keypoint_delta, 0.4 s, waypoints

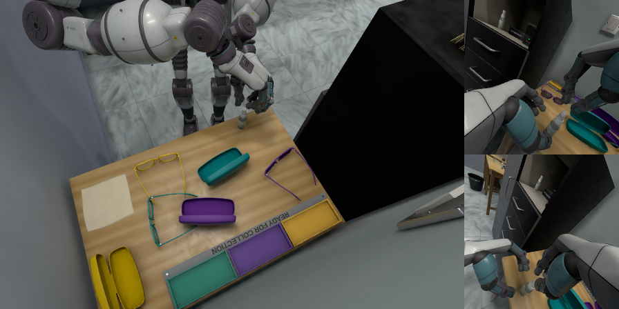R 81 597 469, 0 100 0, 93 0 -36, 6, tips 22 42 153, 33 65 154, 9 71 154. L 99 677 511, -31 53 -79, -93 0 37, 50, tips 21 -23 153, 34 -93 155, 9 -93 155. Base. Camera 743, 6 90 43, 100 -6 0

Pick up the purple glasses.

R485492484512500489500499492t500516495i499495498m500491496 L502467491510513506494510510t500495500i500505500m500505500 B500500500
